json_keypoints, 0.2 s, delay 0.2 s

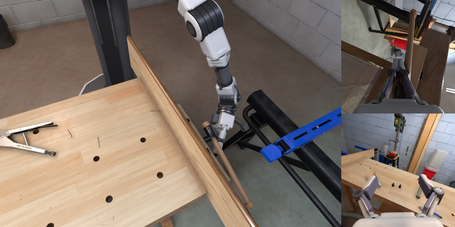R 604 -350 1150, 60 79 -7, 78 -57 25, 96. L 547 628 726, 95 -12 -29, 31 22 92, 0. Camera 906 483 1388, -59 -6 -80, -16 99 5
{"right": {"points": [531.2, -445.2, 1158.5, 558.5, -316.8, 1135.1, 649.0, -383.1, 1164.6]}, "left": {"points": [433.1, 642.6, 760.8, 550.1, 630.6, 735.1, 543.9, 626.2, 716.6]}}

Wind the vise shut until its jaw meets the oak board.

{"right": {"points": [530.6, -444.6, 1158.9, 557.9, -316.2, 1135.6, 648.4, -382.5, 1165.1]}, "left": {"points": [390.0, 617.6, 813.7, 509.1, 599.8, 816.3, 507.5, 598.7, 795.5]}}
